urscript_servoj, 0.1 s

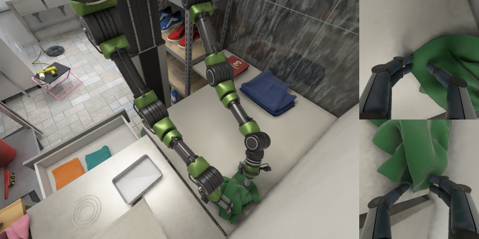R joints -1 38 54 0 -91 -18, 774 -180 899, 62 22 -76, 71 25 65, 40, tips 0 -29 146, 12 28 147, -12 28 147. L joints -16 46 37 24 -49 141, 741 -5 880, 0 0 -100, 71 -71 0, 27, tips 0 23 145, 12 -21 146, -12 -21 147. Torso joints 673. Base. Camera 757 -376 1710, -46 33 -82, 61 80 -2
servoj([-0.0186, 0.6603, 0.9461, 0.0050, -1.5897, -0.3163]) # right
rq_move(174) # right
set_thumb([0.000, -0.029, 0.146]) # right
set_index([0.012, 0.028, 0.147]) # right
set_middle([-0.012, 0.028, 0.147]) # right
servoj([-0.2794, 0.8037, 0.6521, 0.4256, -0.8634, 2.4571]) # left
rq_move(200) # left
set_thumb([0.000, 0.023, 0.145]) # left
set_index([0.012, -0.021, 0.146]) # left
set_middle([-0.012, -0.021, 0.147]) # left
set_torso([0.673])
set_base([0.000, 0.000, 0.0000])

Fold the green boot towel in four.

servoj([-0.0195, 0.7046, 0.8703, 0.0056, -1.5592, -0.3243]) # right
servoj([-0.2792, 0.8037, 0.6500, 0.4270, -0.8614, 2.4553]) # left
rq_move(198) # left
set_thumb([0.000, 0.023, 0.146]) # left
set_index([0.012, -0.023, 0.146]) # left
set_middle([-0.012, -0.022, 0.147]) # left
set_base([0.000, 0.000, 0.0001])
